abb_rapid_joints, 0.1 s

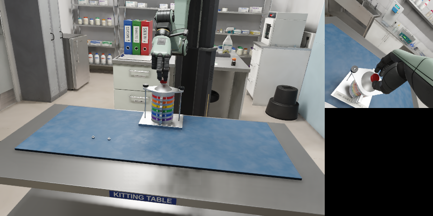R joints -19 -4 130 6 -89 -8, 468 175 232, 0 0 -100, 88 48 0, 26, tips 20 32 148, 31 77 150, 7 76 150, -13 51 67. Torso joints 838. Base. Camera 1317 778 510, -75 -53 -38, -59 81 4
MoveAbsJ [-18.9,-4.4,130.1,5.8,-89.2,-8.2], vmax, fine, tool0;
g_MoveTo 26.1;
Set_thumb [19.7,31.5,148.5];
Set_index [30.8,77.4,149.9];
Set_middle [7.4,76.0,149.7];
Set_ring [-13.3,51.5,67.4];
Set_torso [838.1];
Set_base [0.0,0.0,0.0];

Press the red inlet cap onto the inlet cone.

MoveAbsJ [-19.3,-0.3,131.6,5.7,-94.7,-7.3], vmax, fine, tool0;
g_MoveTo 42.9;
Set_thumb [19.7,23.8,148.5];
Set_index [30.8,87.7,149.9];
Set_middle [7.9,87.9,149.7];
Set_ring [-13.3,48.9,74.5];
Set_base [0.1,0.0,0.0];
